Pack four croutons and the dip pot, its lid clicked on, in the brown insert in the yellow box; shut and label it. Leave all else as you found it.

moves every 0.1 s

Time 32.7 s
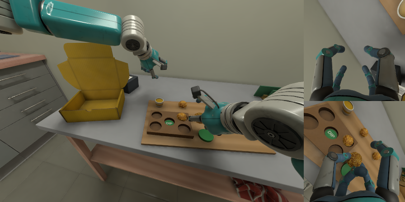C535 R539559308494571571600500509030t500480622i556500623m500524627r517500579e577547213 L506538372537567564503568427064t500539623i538500623m500462623r462500623e419488316 E517535

R475506499500483500500
R482506499500490500500
R490505499500496500500
R496503499500498501500
hold
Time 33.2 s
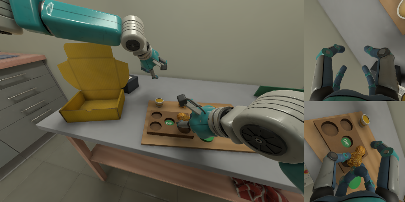C535 R530562308481571568596500526030t500480622i556500623m500524627r517500579e579546214 L506538372537567564503568427064t500539623i538500623m500462623r462500623e419488316 E517535

R500499500
hold
R500499499
R499503498
R498508498
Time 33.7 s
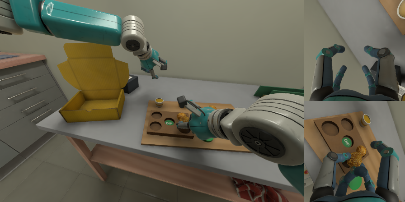C535 R530564308481571568596500526030t500480622i556500623m500524627r517500579e578546214 L506538372537567564503568427064t500539623i538500623m500462623r462500623e419488316 E517535

R498511498
R499513498
R499510499
R500506499
R500502499
